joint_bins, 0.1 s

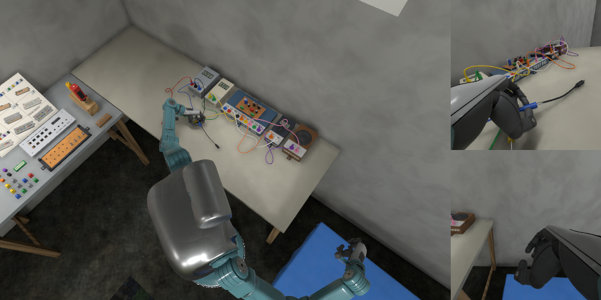R joints 38 48 0 96 72 -85 21, 521 -349 261, -1 50 -86, 100 2 0, 9, tips 17 30 107, 18 64 108, 6 43 74. L joints -1 42 59 50 79 -94 -59, 266 604 25, 13 -52 -85, -99 0 -15, 1, tips 19 -33 107, 19 -55 110, 6 -44 67. Torso joints 375. Base. Camera 36 -300 1527, 17 41 -90, 89 -45 -3

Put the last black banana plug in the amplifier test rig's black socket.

128 128 128 128 128 128 128 24 128 128 128 128 128 128 128 128 128 128 128 128 129 128 128 129 1 128 128 128 128 128 128 128 128 128 128 128 128 128
